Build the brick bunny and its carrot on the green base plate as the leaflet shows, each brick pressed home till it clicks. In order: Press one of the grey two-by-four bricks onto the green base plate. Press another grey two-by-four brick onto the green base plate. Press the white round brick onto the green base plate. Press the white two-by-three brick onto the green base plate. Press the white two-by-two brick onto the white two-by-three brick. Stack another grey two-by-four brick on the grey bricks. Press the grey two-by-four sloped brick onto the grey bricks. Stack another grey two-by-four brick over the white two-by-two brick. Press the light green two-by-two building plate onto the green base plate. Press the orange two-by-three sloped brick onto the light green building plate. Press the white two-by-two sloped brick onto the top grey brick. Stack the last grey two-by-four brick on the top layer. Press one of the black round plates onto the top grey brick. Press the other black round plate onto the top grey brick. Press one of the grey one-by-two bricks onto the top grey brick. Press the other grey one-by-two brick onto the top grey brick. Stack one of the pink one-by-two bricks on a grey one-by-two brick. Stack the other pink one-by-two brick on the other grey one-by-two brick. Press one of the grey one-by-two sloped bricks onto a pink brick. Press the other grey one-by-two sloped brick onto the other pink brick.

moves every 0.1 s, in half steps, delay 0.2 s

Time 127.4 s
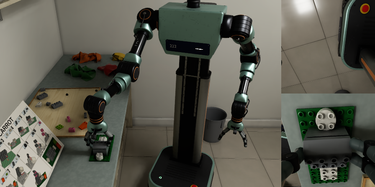C529 R447706498498599513400497504057t500462645i512536646m488536646e480643563 L631762569500600500408500539126t500575645i512426647m488426647e654647619

hold
R500520504
R500512504
R501506502
R501500502
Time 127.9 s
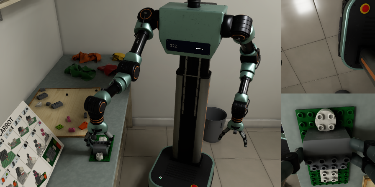C529 R447706498498599513400497505057t500462645i512536646m488536646e480643563 L631762569500600500408500539126t500575645i512426647m488426647e654647620

hold
hold
R501498502
hold
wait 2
Rt500525495i500481497m500481497
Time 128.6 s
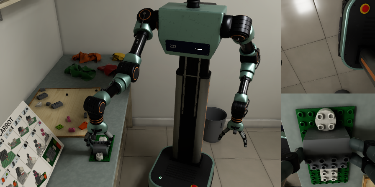C529 R447706498498599514400497505059t500461645i512537646m488537646e480643563 L631762569500600500408500539126t500575645i512426647m488426647e654647620

Rt500510498i500492499m500492499
Rt500499500i500501500m500501500
Rt500498500i500502500m500502500
Rt500497500i500503500m500503500
Rt500497500i500503500m500504500
Rt500495500i500506500m500505500
Rt500497500i500505500
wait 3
